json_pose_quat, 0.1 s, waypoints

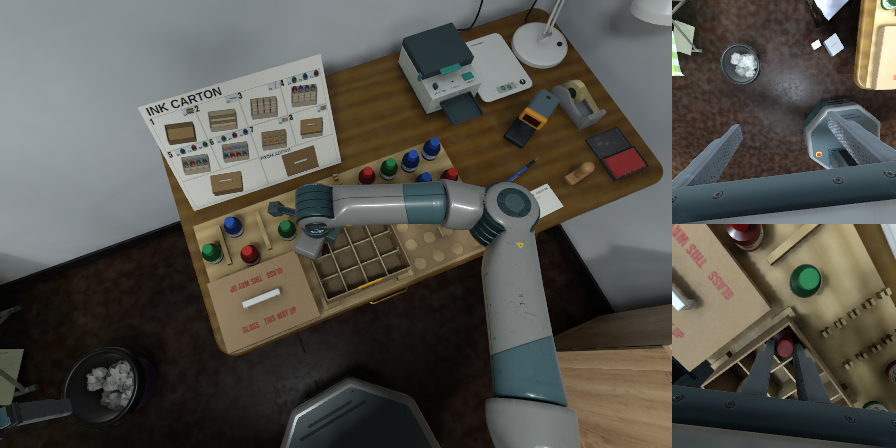R 599 -184 79, 0 0 -100, 62 -78 0, 28. L 498 393 300, 0 0 -100, 0 -100 0, 128. Base. Camera 358 -89 993, 28 -16 -95, -48 -88 1
{"right": {"position": [0.599, -0.184, 0.079], "rotation": [0.001, 0.944, 0.330, -0.001], "gripper": 0.028}, "left": {"position": [0.498, 0.393, 0.300], "rotation": [0.000, -1.000, 0.000, 0.001], "gripper": 0.128}, "base": [0.000, 0.000, 0.000]}

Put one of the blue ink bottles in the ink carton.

{"right": {"position": [0.599, -0.184, 0.078], "rotation": [0.000, 0.946, 0.324, -0.003]}, "left": {"position": [0.497, 0.393, 0.299]}}
